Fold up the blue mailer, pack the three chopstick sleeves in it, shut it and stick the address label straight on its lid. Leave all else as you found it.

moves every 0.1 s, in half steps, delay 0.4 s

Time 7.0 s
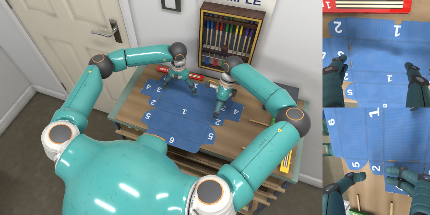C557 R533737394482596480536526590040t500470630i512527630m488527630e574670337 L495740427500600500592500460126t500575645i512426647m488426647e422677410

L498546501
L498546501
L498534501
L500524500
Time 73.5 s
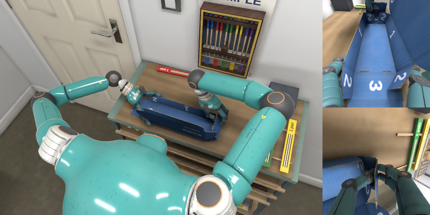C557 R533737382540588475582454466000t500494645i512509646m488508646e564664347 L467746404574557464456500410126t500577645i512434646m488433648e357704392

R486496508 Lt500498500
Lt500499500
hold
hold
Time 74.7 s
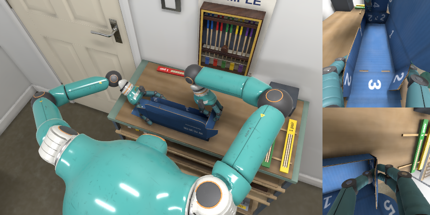C557 R528734384533592478585461465000t500494645i512509646m488508646e562662348 L467746404574557464456500410113t500569648i512438648m488438648e357704392

R502498499502500506500t500508496i500493497m500492496 Lt500501499i500502500m500499500
R508496494512500526500t500503499i500498499m500497499 Lt500502499i500499500m500498500
R519494488520502547500t500499500i500501500m500501500 Lt500503499i500499500m500497499
R527496483524504559500t500498500i500502500m500502500 Lt500499499i500503500m500500499
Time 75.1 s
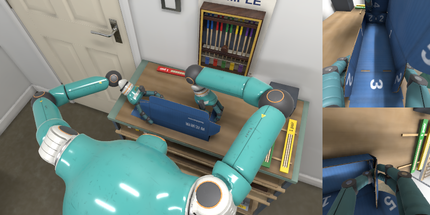C557 R528734384533592478585461465000t500494645i512509646m488508646e562662348 L467746404574557464456500410106t500565649i512442648m488441649e357704392

R532500479525504561500t500497500i500503500m500503500 Lt500498499i500503499
R533500478527504560500t500497500i500504500m500504500 Lt500498499m500500499
R532498479527504560500t500486499i500513500m500512500 Lt500499500i500501500
R532498479525504561500t500479500i500520500m500519500e541518377
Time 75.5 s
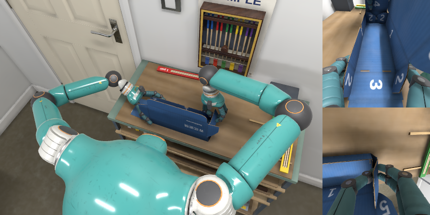C557 R530733383510599488591486461000t500492645i512510646m488509646e572662338 L467746404574557464456500410113t500570647i512440647m488439648e357704392

R533498481525504561500t500474500i500525500m500525500 Lt500500501m500499500
R534498482525504561500t500479500i500520500m500521500
R531500482523504555500t500487500i500512500 Lt500499500
R520500490515504534500i500505500
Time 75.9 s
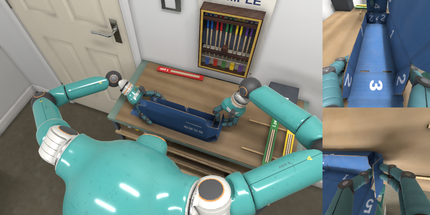C557 R535733379471595506587529460011t500487645i512515646m488514646e589667311 L467746404574557464456500410113t500569645i512440646m488439647e357704392

R506500498507500512500 Li500502500
hold
R497500500500500500500t500499500
hold
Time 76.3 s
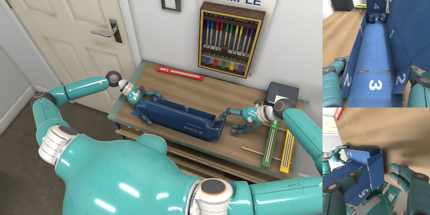C557 R543732375432569524561572467063t500460645i512540647m488540647e593673290 L467746404574557464456500410115t500570645i512439647m488438647e357704392

hold
hold
R480518500503502508500
R462532499505506514500
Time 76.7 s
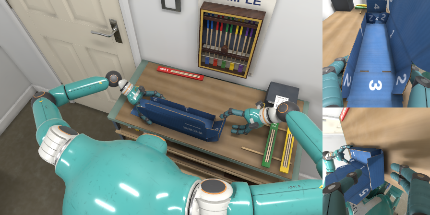C557 R543731375430567526559574469065t500458646i512541647m488541646e593674288 L467746404574557464456500410115t500570645i512439646m488438647e357704392

R458526504506504511500
R464504515505502506500
R471484521505500514500
R479474525508502521500
